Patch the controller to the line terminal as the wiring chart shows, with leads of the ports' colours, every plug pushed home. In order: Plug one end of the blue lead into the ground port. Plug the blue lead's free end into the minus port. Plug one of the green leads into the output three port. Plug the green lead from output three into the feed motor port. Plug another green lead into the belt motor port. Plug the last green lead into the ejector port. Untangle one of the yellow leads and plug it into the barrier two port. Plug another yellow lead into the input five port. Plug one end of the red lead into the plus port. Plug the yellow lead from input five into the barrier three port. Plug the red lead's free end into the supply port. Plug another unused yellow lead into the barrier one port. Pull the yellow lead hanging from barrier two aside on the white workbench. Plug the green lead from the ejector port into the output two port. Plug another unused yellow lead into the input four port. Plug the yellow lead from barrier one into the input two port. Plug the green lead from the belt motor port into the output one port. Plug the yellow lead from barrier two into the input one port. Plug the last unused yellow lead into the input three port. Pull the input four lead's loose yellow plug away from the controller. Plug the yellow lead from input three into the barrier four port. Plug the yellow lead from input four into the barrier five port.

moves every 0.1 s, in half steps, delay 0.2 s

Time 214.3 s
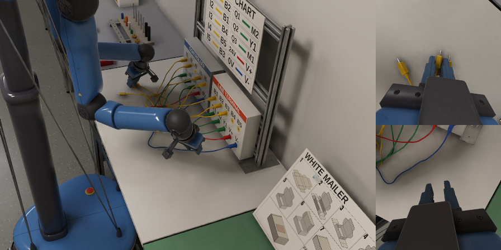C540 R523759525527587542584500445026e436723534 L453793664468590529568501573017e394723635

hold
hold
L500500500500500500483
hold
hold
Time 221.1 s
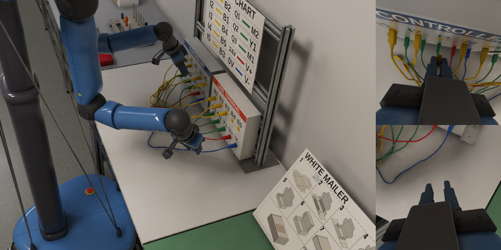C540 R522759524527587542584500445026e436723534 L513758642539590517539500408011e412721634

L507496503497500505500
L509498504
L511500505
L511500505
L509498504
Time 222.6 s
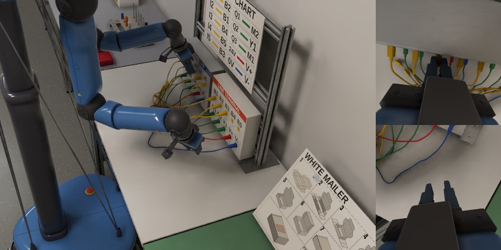C540 R522759524527587542584500445026e436723534 L519758644536592515538500408011e420719635

L518498508
hold
hold
L505498504
L497498501
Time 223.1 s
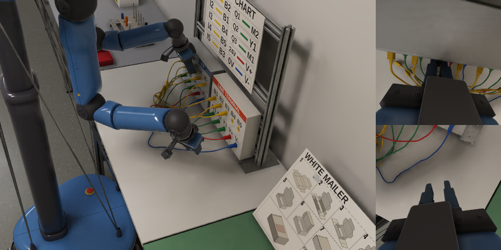C540 R522758524527587542584500445026e436723534 L520758645535592515538500408011e422719635

L496498500
hold
hold
L497498501502500501515
hold
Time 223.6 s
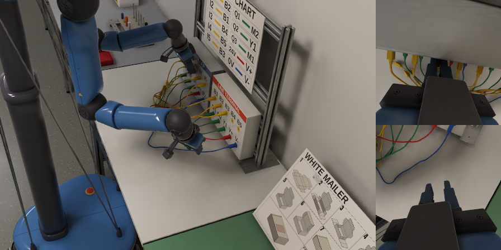C540 R523759525527587542584500445026e436723534 L520758645537592515538500408011e420719635

L498496499500498500500
hold
hold
hold
L496498500500502500500
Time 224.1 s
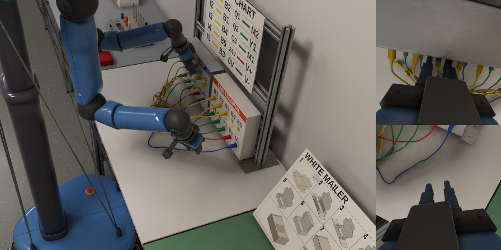C540 R522759525527587542584500445026e436723534 L520758645536592516539500408026e420719635

L479484503501506498500
L458470509501512498500
L431470525502522496500
L409478543503530495500
L401490555501532494500
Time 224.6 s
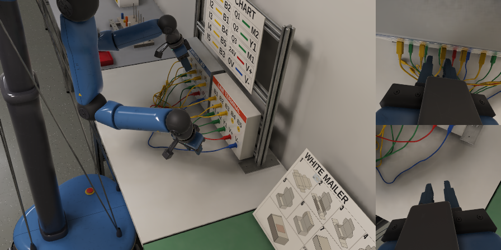C540 R523759524527587542584501445026e436723534 L514753646539591513532500405026e415721635

L403500561501530494500
L405508561501528494500
L408512561500528496500
L409514563502528496500
L410516564502526496500
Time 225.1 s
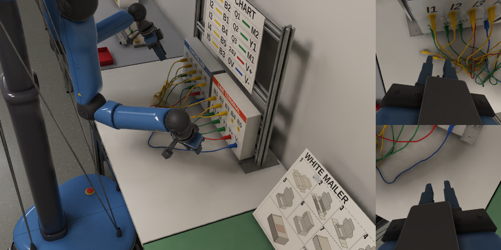C540 R522759525527587542584500445026e436723534 L487752662547588501503500400026e390723634

L408520565500524496500
L412522565500522496500
L429520553
L451516539501504503500
L475508521
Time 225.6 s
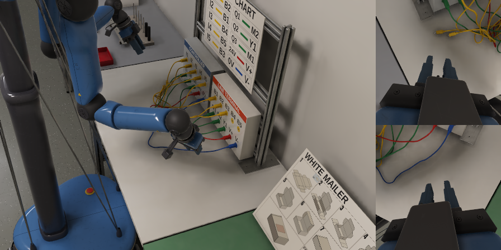C540 R522759524527587542584500445026e436723534 L462757679550586490480500402026e384722624

R500500500
L498502499
hold
hold
hold
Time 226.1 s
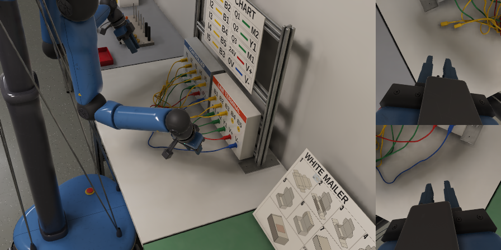C540 R522759525527587542584500445026e436723534 L457759683549587490479500402026e385722623

L512506499500514500500
L525512494499530502500
L544524490501544503500
L561534487503556504500
L569540486503562504500
L570542487503562504500
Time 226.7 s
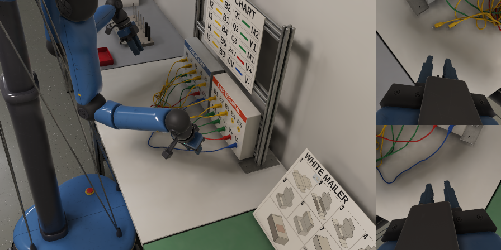C540 R522759524527587542584500445026e436723534 L463762682545587481460500408026e389723630

L570544487503560504500
L570544487504560502500
L565546489504560502500
L557546491504558502500
L538540494504546500500
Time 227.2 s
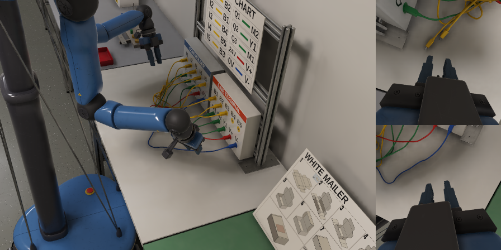C540 R522759525527587542584500445026e436723534 L483774678524589462415500447026e408721648

L520530496504532500500
L507516499503518499500
hold
hold
hold
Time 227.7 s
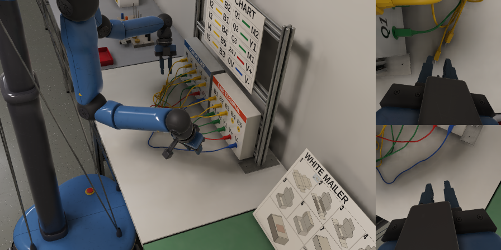C540 R522759525527587542584500445026e436723534 L492784676507591458401500483026e423715656

L504522491500502500500
L508544482500504500500
L508542484500504500500
L505530489
L503518495
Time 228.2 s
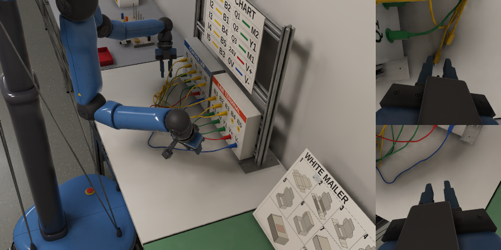C540 R522759525527587542584500445026e436723534 L493789674507591458401500485026e425715656

L499508497500500500500
hold
hold
L500500500500500500474
hold
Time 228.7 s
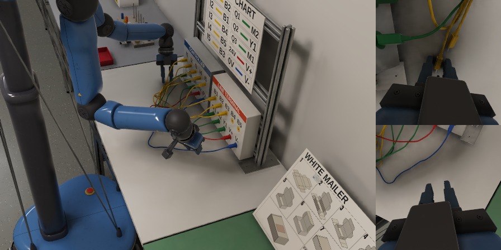C540 R522759525527587542584500445026e436723534 L494793673506590458401501486026e426714656

hold
hold
hold
hold
hold
hold
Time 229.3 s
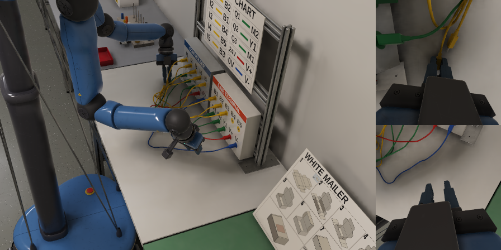C540 R522759525527587542584500445026e436723534 L494793673506590458401500486011e426714656

L485496513500496500500
L467492522500492500500
L447494519498486499500
L431496512496480498500
L423498499494476499500
L424498489494474499500
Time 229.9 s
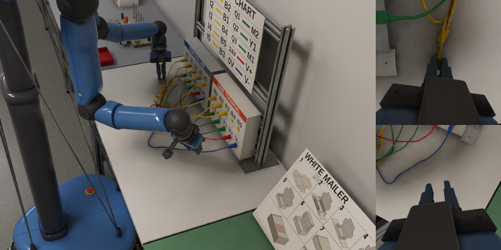C540 R522759525527587542584500445026e436723534 L485792676510590458402501478011e420717655

L425500480494474499500
L427502477495472497500
L429502471496470498500
L433502469496472498500
L447502473496478498500
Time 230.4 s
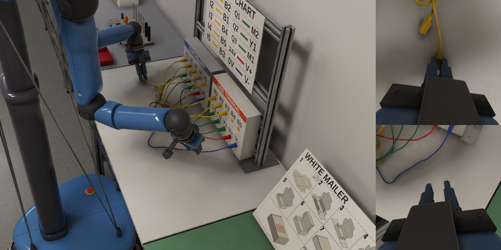C540 R522759525527587542584500445026e436723534 L464792672523588458412501453011e399723642

L462502478498484499500
L481500489
L495500497
L500500500499500502500
hold
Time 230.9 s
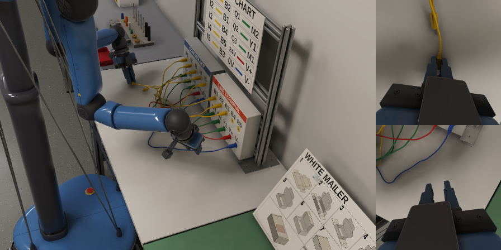C540 R522759524527587542584500445026e436723534 L453792667531587460420501440011e388723628

hold
R490502526 L508500515498508499500
R479504554 L521498530497516496500
R471508581498496499500 L538498542496524498500
R463510602498492499500 L550498550496530498500
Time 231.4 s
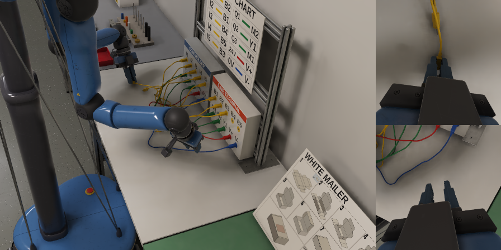C540 R521759528527587542584501445026e434723535 L455792669529586458418500443011e390723630

R459510611497478501500 L558498547495530497500
R455510609497464501500 L558498541495530497500
R456510608497456501500 L550498530496524498500
R457510606496454503500 L536498517498516499500
R454512607496452503500 L518498508
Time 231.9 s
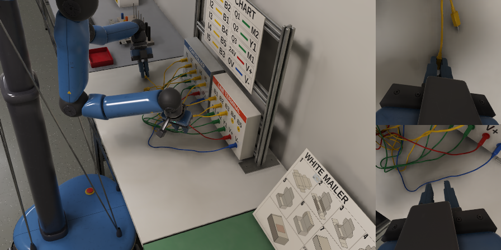C540 R510762557518588543593499463026e421722536 L469792681518583447405500468011e407721651

R454512607497452501500
R454510607497450501500 L500498500
R454510607496450500500
R456512608496450500500
R457512606496450500500
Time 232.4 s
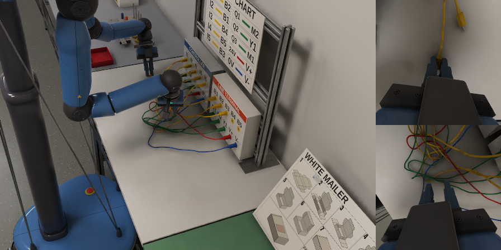C540 R498765586496591542600500509026e425723532 L473792682516583446404500472011e413718657

R458512604496450498500 L500500500500502500500
R457512606496450498500
R457512606496450498500
R458512604497452496500
R460514605497454496500
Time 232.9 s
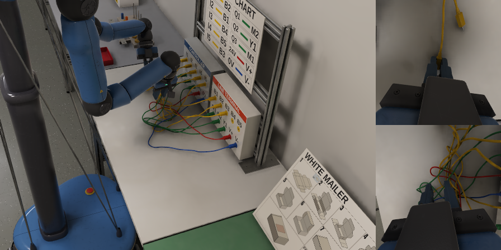C540 R486769616480593531585500553026e439723540 L473792682515583446404500473011e413718657

R460516605499456497500
R462516606499468497500
R463518602500482500500
R470518583
R480518557
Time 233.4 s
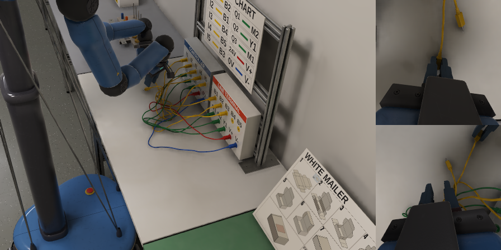C540 R474774645473594520559500580026e450718561 L473792682515583446404500473011e413718657

R491510529
hold
R502498501
hold
hold
